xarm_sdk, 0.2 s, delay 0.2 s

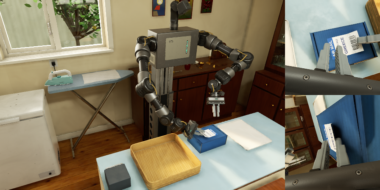R 583 -40 922, 17 89 -43, 2 -44 -90, 14. L 558 81 1020, 59 -26 -77, -40 -92 0, 12. Base. Camera 1467 -809 1795, -83 32 -47, 37 93 -1
right.set_servo_cartesian([583.4, -40.1, 922.5, -115.6, -5.3, -8.4])
right.set_gripper_position(109)
left.set_servo_cartesian([558.3, 81.0, 1019.6, -179.9, -39.8, -23.8])
left.set_gripper_position(96)
base.move(0.0, 0.0, 0.0)

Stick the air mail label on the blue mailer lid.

right.set_servo_cartesian([583.6, -40.4, 922.7, -115.8, -5.3, -8.5])
left.set_servo_cartesian([561.6, 76.8, 1007.6, -180.0, -39.5, -20.5])
base.move(0.1, 0.0, 0.0)
